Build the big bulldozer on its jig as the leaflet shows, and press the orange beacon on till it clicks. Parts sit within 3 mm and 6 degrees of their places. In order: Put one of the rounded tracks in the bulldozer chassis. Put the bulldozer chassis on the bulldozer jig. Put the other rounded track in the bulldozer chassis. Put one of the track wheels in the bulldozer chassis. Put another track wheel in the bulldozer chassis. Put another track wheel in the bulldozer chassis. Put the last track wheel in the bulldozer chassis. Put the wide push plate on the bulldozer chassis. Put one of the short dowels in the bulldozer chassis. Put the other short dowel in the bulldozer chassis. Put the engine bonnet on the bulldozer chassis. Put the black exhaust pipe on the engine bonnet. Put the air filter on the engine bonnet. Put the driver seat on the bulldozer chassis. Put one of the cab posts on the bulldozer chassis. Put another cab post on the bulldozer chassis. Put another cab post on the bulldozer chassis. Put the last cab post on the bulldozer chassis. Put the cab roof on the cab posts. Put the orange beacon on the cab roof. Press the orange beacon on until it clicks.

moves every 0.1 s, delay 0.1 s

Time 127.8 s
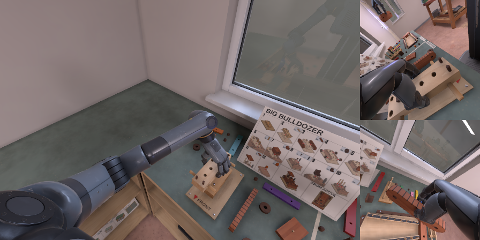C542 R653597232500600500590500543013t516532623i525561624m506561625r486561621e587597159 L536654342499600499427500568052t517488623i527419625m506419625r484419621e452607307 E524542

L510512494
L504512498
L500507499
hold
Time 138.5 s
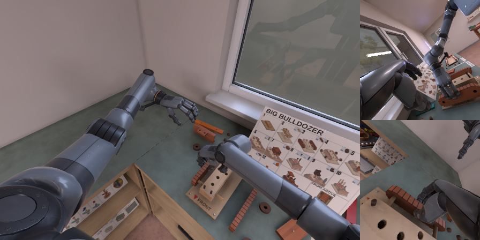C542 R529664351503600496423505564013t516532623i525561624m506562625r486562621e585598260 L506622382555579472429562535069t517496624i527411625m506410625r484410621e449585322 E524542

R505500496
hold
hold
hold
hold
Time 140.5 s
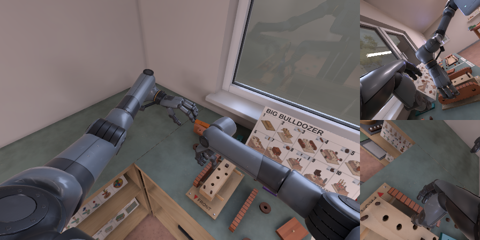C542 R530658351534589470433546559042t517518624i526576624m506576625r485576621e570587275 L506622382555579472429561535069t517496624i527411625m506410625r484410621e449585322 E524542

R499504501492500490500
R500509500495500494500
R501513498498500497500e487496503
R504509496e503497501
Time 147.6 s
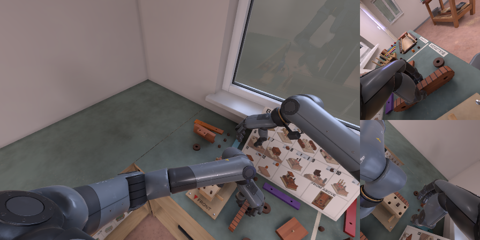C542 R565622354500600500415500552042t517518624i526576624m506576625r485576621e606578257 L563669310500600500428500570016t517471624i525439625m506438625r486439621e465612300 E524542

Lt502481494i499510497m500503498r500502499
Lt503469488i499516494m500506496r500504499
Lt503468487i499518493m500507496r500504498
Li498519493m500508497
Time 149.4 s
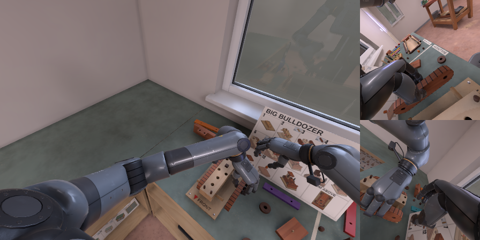C542 R581635339482595524443470576042t517518624i526576624m506576625r485576621e616590221 L558659325500600498430501571013t517469623i525439625m506439624r486440621e464606306 E524542

R507506493502504502500 L497515503500500500500
R503503497501502501500 L498508501
L500502500
L500500500
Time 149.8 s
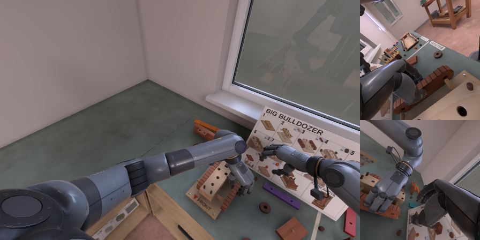C542 R584637337481594529448466578042t517518624i526576624m506576625r485576621e617590217 L557664326500600498430501572013t517469623i525439625m506439624r486440621e465606305 E524542

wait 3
Lt504471488i498519492
hold
hold
L500498502499499499500
L501497504498499499500
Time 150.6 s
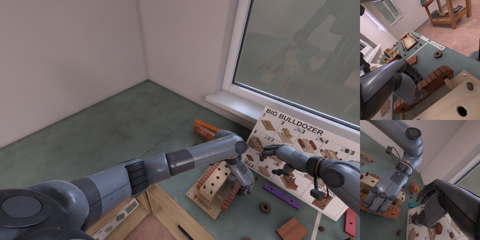C542 R584637337481594529448466578042t517518624i526576624m506576625r485576621e617590217 L557664326500600498430501571013t517469623i525439625m506440624r486440621e465606306 E524542

L499498504
L497498504
L496499504
L495499504
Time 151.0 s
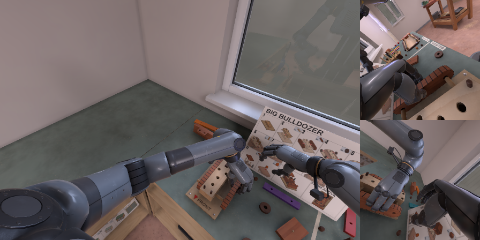C542 R584637337481594529448466578042t517518624i526576624m506576625r485576621e617590217 L556663328500600497430503571013t517469623i525439625m506440624r486441621e465606306 E524542

L494499505
L493500506
hold
hold
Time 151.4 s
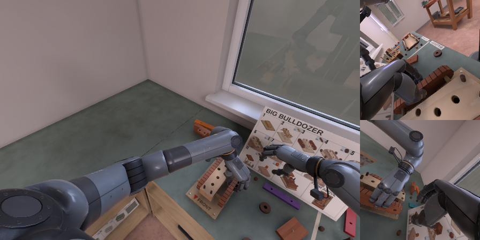C542 R584637337481594529448466578042t517518624i526576624m506576625r485576621e617590217 L554663330500600497429503571013t517469623i525439625m506440624r486441621e463606307 E524542

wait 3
Lt501485495i499510496m500503498r500502499
R500500500 L501500499t501500500i500501500m500501500r500501500
Lt500501500i500499500m500499500r500499500
L500499499t500501500i500498500m500498500r500498500
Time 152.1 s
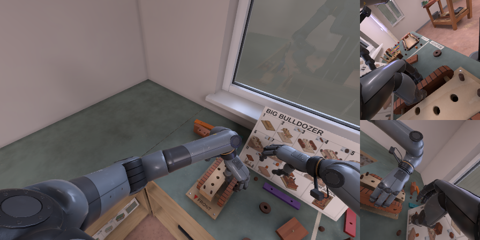C542 R584637337481594529448466578042t517518624i526576624m506576625r485576621e617590217 L554663330500600497430503571016t517471623i525439625m506439624r486440621e464606307 E524542

L500494500t500501500i500498500m500497500r500497500
L500488500t500502500i500497500m500497500r500497500
L500487500501500501500r500497500
L500490500503500503500t500502500i500497500m500497500r500497500
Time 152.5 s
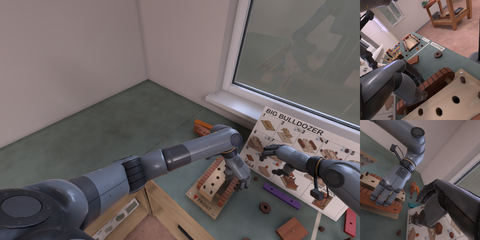C542 R584637337481594529448466578042t517518624i526576624m506576625r485576621e617590217 L554659330500600497430502571021t517473623i525435625m506436624r486437621e463605307 E524542

L501494499506499506500t500507500i501492500m500492500r499490500
L502497498509499508500t500509500i501489500m500489500r499490500
L502499498512499510500r499490500
L502499498513499512500
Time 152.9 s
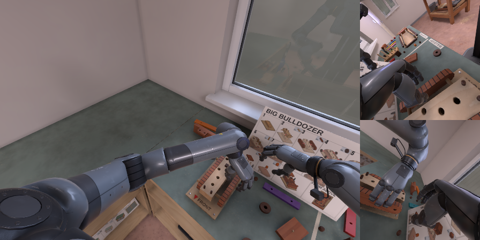C542 R584637337481594529448466578042t517518624i526576624m506576625r485576621e617590217 L554658330488599510429484569039t517481623i526425625m506426624r485427621e464604309 E524542

L502499498513499513500
L502498498513499513500
L502499498513499512500
L501501498512499512500
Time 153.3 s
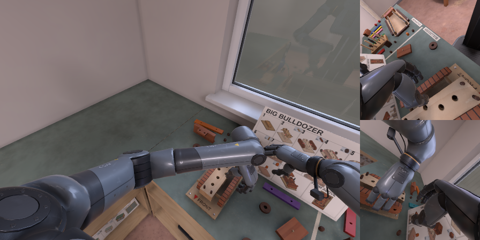C542 R584637337481594529448466578042t517518624i526576624m506576625r485576621e617590217 L555657329469591529434458562042t517482623i526424625m506424624r485424621e470601310 E524542

L500504499510499510500
L500506500507499507500
L499510501504500503500
L497512502
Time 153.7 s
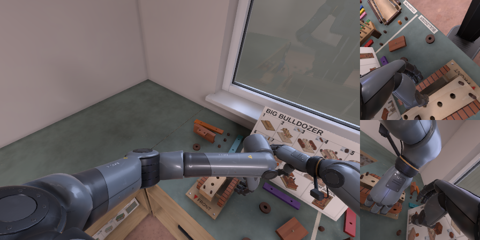C542 R584637337481594529448466578042t517518624i526576624m506576625r485576621e616590217 L554659330459583538438444555042t517482623i526424625m506424624r485424621e474599309 E524542

L495508504500500500500
L493503505
L493501506
L494500506
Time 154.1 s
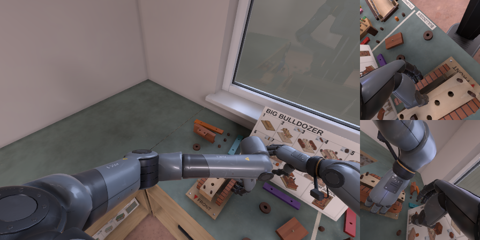C542 R584637337481594529448466578042t517518624i526576624m506576625r485576621e617590217 L552662332459583538438444555042t517482623i526424625m506424624r485424621e473600309 E524542

L496500504
hold
hold
hold
L498499502
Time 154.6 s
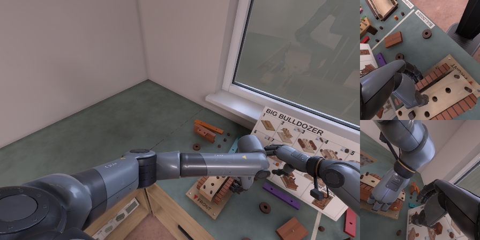C542 R584637337481594529448466578042t517518624i526576624m506576625r485576621e617590217 L551662333459583538438444555042t517482623i526424625m506424624r485424621e472600309 E524542

L496500504
L495500504
L495500503
L497500502
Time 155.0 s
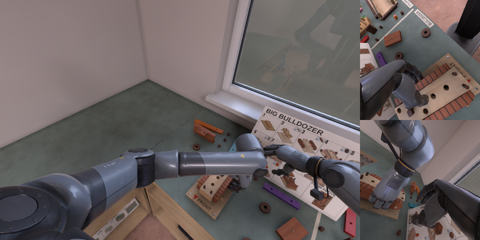C542 R584637337481594529448466578042t517518624i526576624m506576625r485576621e617590217 L549662334459583538438444555042t517482623i526424625m506424624r485424621e470600310 E524542

hold
L499500501
hold
Li500501499
hold
Li500502499
Li500502500
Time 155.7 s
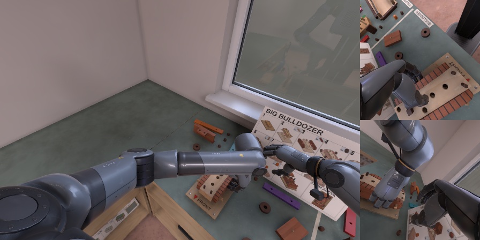C542 R584637337481594529448466578042t517518624i526576624m506576625r485576621e616590217 L549662335459583538438444555042t517483623i526424624m506423624r485424621e470600310 E524542

hold
Rt500497500i501504501m500496498r500499500
Rt499488501i501514502m500481487r501486494
Rt500477500i502523501m500473472r502468476
Rt500476499i502523499m500473457r502466457 Li500502500
Rt501480497i502516497m500487466r501480458
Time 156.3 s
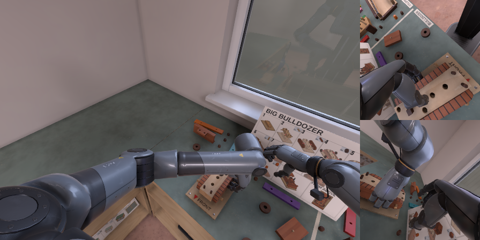C542 R584637337481594529448466578059t517498624i528598626m506549597r487546598e617590217 L549662335459583538438444555042t517483623i526424625m506423624r485424621e470600310 E524542

Rm500495479r500493472
Rm500499492r500500486 Lm500501500
Rr500500493
hold
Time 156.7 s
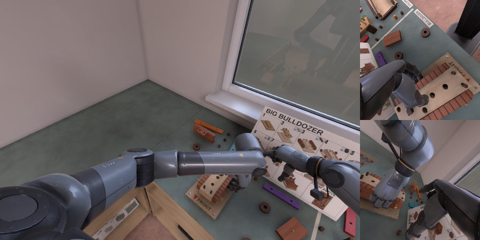C542 R584637337481594529448466578070t517487622i529603625m506544576r487540568e617590217 L549662335459583538438444555042t517483623i526424625m506423624r485424621e470600310 E524542

Lm500502500
Li500503500
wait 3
L499499501
L500494500i500502500
R500501500500501500500t500510502i500498501 L502486498
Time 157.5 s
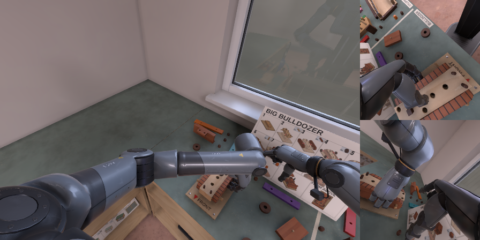C542 R584637337481594529448466578070t517487622i529603624m506544575r487540567e616590217 L549661334459583538438444555042t517483623i526424625m506424625r485424621e470600310 E524542

R500503497500502498500t499515502i499492501 L502476498
R499507494500504496500t500518501i499489500 L500469499i500501500
R499512489501507493500t500513501i499489500 L493470502i500499500m500499500
R498517485501509490500t500505500i499491499 L484475506i500498500
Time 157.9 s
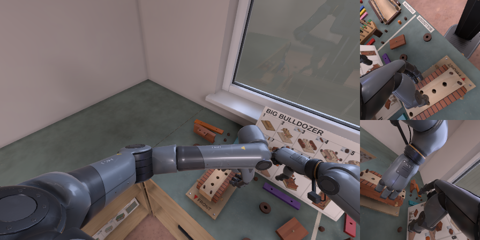C542 R584641334489595530451469582047t517505624i528592625m506544575r487540567e616591213 L548649334459583538438444555040t517483623i526426625m506425625r485424621e468597313 E524542

R497520482501511488500t500505500i500499500 L472477512
R497522481501513487500t500512499i499492500m500500498r500500499 L464478516
R498523482500514486500t500502500i500497500m500500499r500499500 L463480516
R499523482499514485500t500499500i500496500r500499500 L468483514
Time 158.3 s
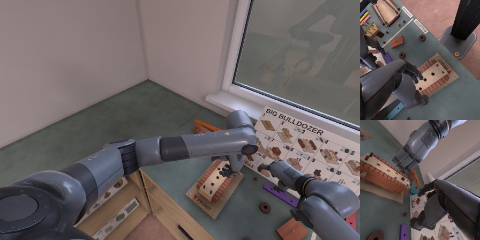C542 R584650326513595530462477589034t517513623i527585625m506544574r487540566e606605203 L534639341460583539438444555042t517483623i526424625m506424625r485424621e456596316 E524542

R500524481499514485500t500503500i500495500r500500501 L477488510
R500525481498514486500t500498500i500499500m500500501 L486492506
R500523483497513487500t500499500 L494496502
R500520486497511488500i500501500
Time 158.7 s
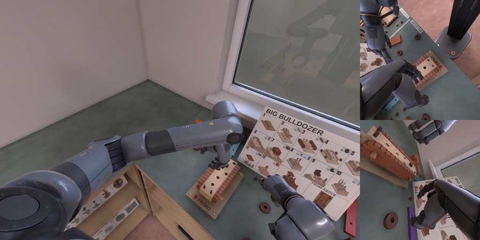C542 R585660318537590522477486596036t517511624i527583625m506544575r487540567e590617197 L527635344459583538438444555042t517483623i526424625m506424625r485424621e450595317 E524542

R500515489498508491500 L500500501
R499509493499505495500
R500504497499502497500
R500501499
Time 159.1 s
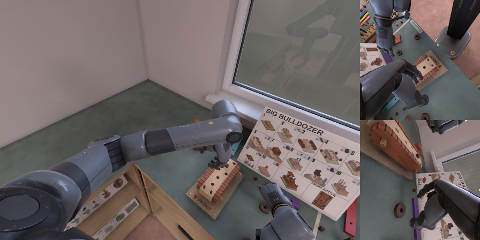C542 R585664315547587517484489598037t517510624i527583625m506544575r487540567e584620195 L527635344459583538438444555042t517483623i526424625m506424625r485424621e450595317 E524542

R500500500500500500500
hold
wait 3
R502505499
R503512499
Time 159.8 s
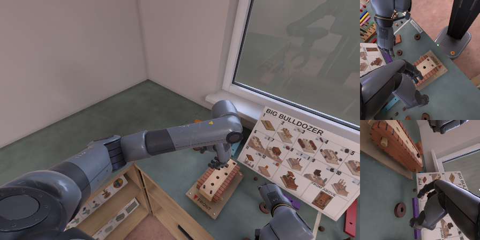C542 R586665314547587517484489598037t517510624i527583625m506544575r487540567e583620195 L527635344459583538438444555042t517483623i526424625m506424625r485424621e450595317 E524542

R503518499
R503522499
R502522499
R500519499t500502500i500498500
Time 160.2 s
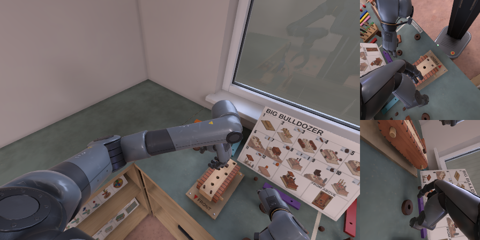C542 R587674314547587517484489598037t517510624i527583625m506544575r487540567e581621195 L527635344459583538438444555042t517483623i526424625m506424625r485424621e450595317 E524542

R500514499t500504500i500496500m500500499r500500499e498501501
R500510500t500502500i500498500m500501500e500500502
R500505500t500505500i500495500m500500499
Rt501500500i500501500m500500501
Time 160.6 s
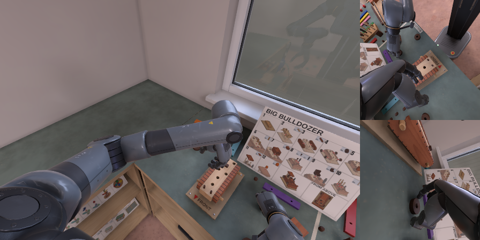C542 R587678314547587517484489598033t516512624i527580625m506544575r487540566e580622196 L527635344459583538438444555042t517483623i526424625m506424625r485424621e450595317 E524542

Rt501501500i500497500
Rt501504500i499495500
Ri499495500
Rt501505500i499495500
Rt502505500i500494500
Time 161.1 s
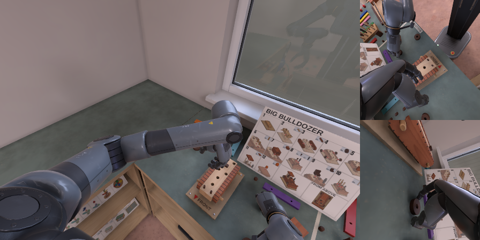C542 R587678314547587517484490598029t515514624i526574625m506544575r487540566e580622196 L527635344459583538438444555042t517483623i526424625m506424625r485424621e450595317 E524542

hold
Rt502505500i500494500
Rt502503500i500497499m500500499
Rt502509499i499492498m500500497r500500498
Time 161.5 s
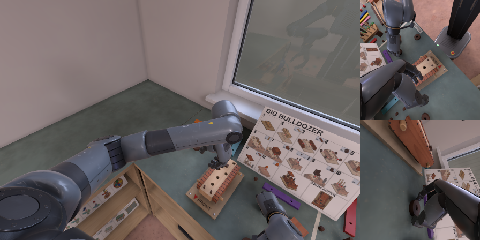C542 R587678314547587517484489598025t515515624i526570625m506544575r487540566e580622196 L527635344459583538438444555042t517483623i526424625m506424625r485424621e450595317 E524542

Rt502516498i499487496r500500497
Rt503518497i499485496m500500497
Rt503518497i499484496m500500497r500500497
Rt503515498i499487497m500500497r500500497
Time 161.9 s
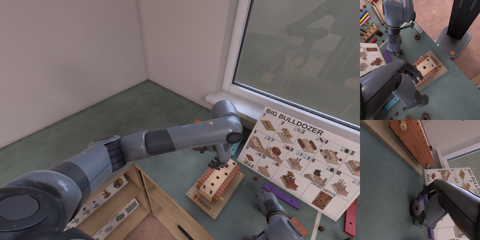C542 R587678314547587517484489598023t515517623i526569625m506544572r487540564e580622196 L527635344459583538438444555042t517483623i526424625m506424625r485424621e450595317 E524542

Rt503512498i499488497m500500497
Rt504514498i499486496m500500497r500500497
R500500500t503508499i499493498m500500497
R500494500m500500497r500501497
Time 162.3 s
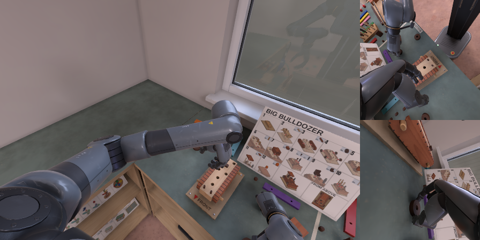C542 R587678314547587517484489598023t515517623i526569625m506544568r487540560e580622196 L527635344459583538438444555042t517483623i526424625m506424625r485424621e450595317 E524542

R500487500m500500497
R500478500
R499472500499501501500m500501498r500501499
R498473501498503503500
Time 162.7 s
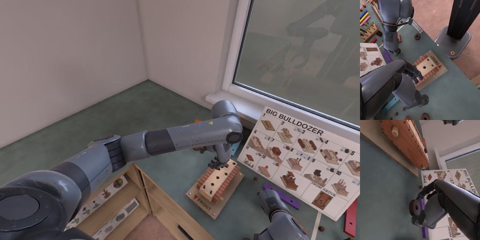C542 R587670314546587516485490598023t516517623i526570625m506544565r487541558e583620195 L527635344459583538438444555042t517483623i526424625m506424625r485424621e450595317 E524542

R497477501498504504500
R495484501497506506500
R494489501496508508500
R492492501496509510500
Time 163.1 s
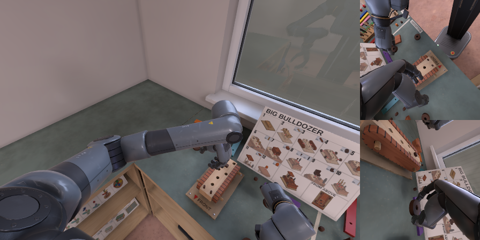C542 R584662314539592509494493600024t516517623i526570625m506545564r487542557e583621198 L527635344459583538438444555042t517483623i526424625m506424625r485424621e450595317 E524542

R490493501496510512500
R490495500495511513500
R490497500495512513500
R490497500496512513500
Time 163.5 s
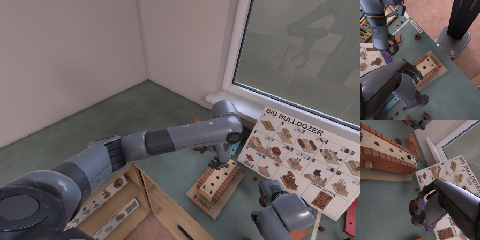C542 R579660314521598497512501599024t516517623i526570625m506545564r487542557e578623203 L527635344459583538438444555042t517483623i526424625m506424625r485424621e450595317 E524542

R490497500497512514500
R490498500498512514500
R491499500499511514500
R491500499499511514500
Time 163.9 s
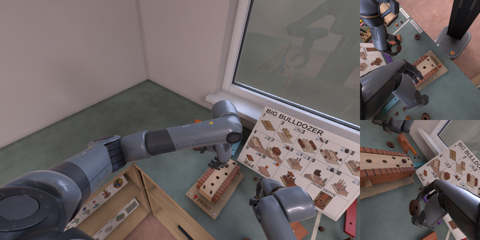C542 R574660313499600492528508596024t516517623i526570625m506545564r487542557e572626205 L527635344459583538438444555042t517483623i526424625m506424625r485424621e450595317 E524542

R490500499499512514500
R491500499500512514500t500508499
R490500499501511514500
R490500499501511513500e491501496
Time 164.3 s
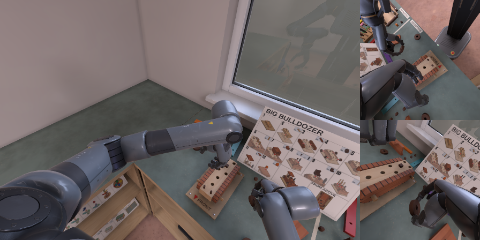C542 R569660313476597494542516589024t515517623i526570625m506545564r487542557e565627205 L527635344459583538438444555042t517483623i526424625m506424625r485424621e450595317 E524542

R490501498502512513500e500499493
R491501498503512514500e497500491
R490500498503511514500e496500490
R489500498503511514500e498499488
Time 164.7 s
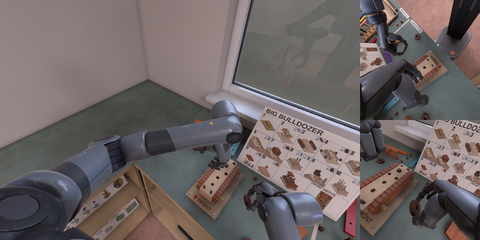C542 R563660313456590503553523581024t514517623i526570625m506545564r487542557e563627202 L527636344459583538438444555042t517483623i526424625m506424625r485424621e450595317 E524542

R489501497504511514500e493499486
R490501497505511513500e495499484
R490501498506512513500t503508499e494499483
R489502497506512513500e490498483
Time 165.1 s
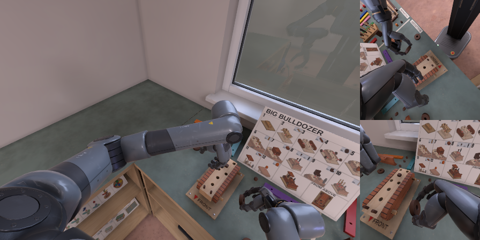C542 R558660312441578519562529573024t514517623i526570625m506545564r487542557e561627195 L527636344459583538438444555042t517483623i526424625m506424625r485424621e450595317 E524542

R489502497506511513500e492497482
R488502497507511512500e488497482
R488504497508511512500e486497482
R488508498508511511500e488496483
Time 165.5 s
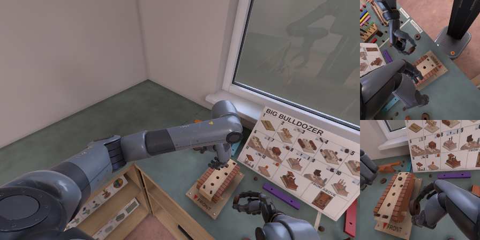C542 R553660312432563537567535565024t516517623i526570625m506545564r487542557e556625187 L527635344459583538438444555042t517483623i526424625m506424625r485424621e450595317 E524542

R488513499507510510500e491496486
R490517500505507507500t501508499e496497492
R493520501503504504500e496499498
R496519501502502502500e497500501
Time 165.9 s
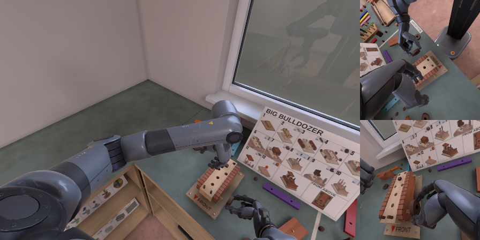C542 R549667312430552549570537560024t515517623i526570625m506545564r487542557e554624184 L527635344459583538438444555042t517483623i526424625m506424625r485424621e450595317 E524542

R497515502e503501502
R498508501e505501502
hold
hold
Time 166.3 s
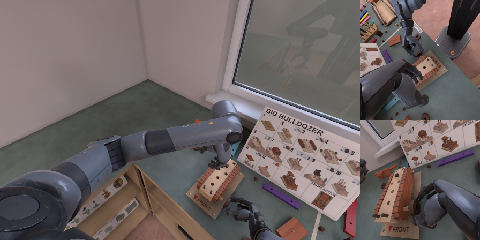C542 R548671313430551550571537560024t515517623i526570625m506545564r487542557e555624185 L527635344459583538438444555042t517483623i526424625m506424625r485424621e450595317 E524542

hold
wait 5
R497500502501500501500
R494500504501500502500
R494499505
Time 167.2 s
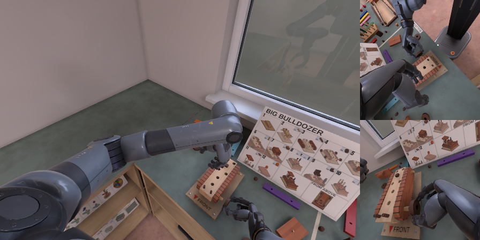C542 R546671314430550551570538561024t515517623i526570625m506545564r487542557e554625185 L527635344459583538438444555042t517483623i526424625m506424625r485424621e450595317 E524542

R495499504e503501503
R494500504e506501503
R493501505e504501504
R493500506e502501506
